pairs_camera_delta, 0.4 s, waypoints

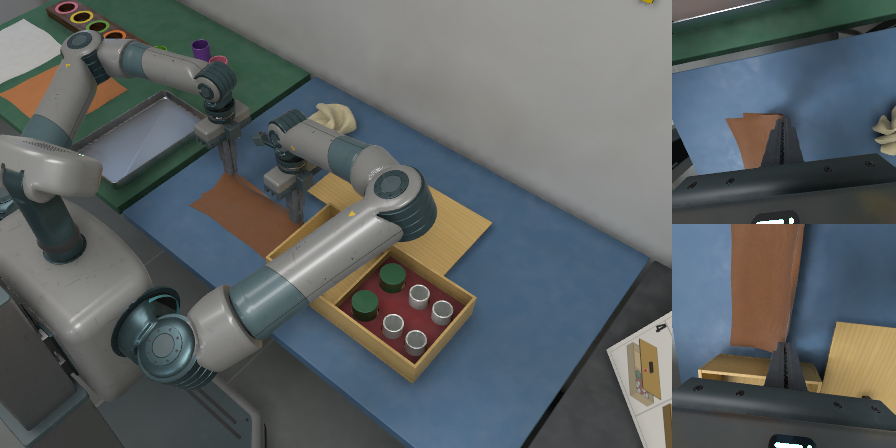R -92 -19 1455, 0 64 77, 68 -56 47, 2. L -260 -138 1555, 0 65 76, 68 -56 47, 2. Base. Camera 1153, -1 -64 -77

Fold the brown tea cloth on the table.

R: position x=+23 y=-1 z=+36 rotation rx=+0.2 ry=+0.3 rz=-0.9 grip=-2 | L: position x=+23 y=-1 z=+36 rotation rx=+0.2 ry=+0.3 rz=-0.8 grip=-1 | base forward=+0 left=+0 turn_left=+0.0
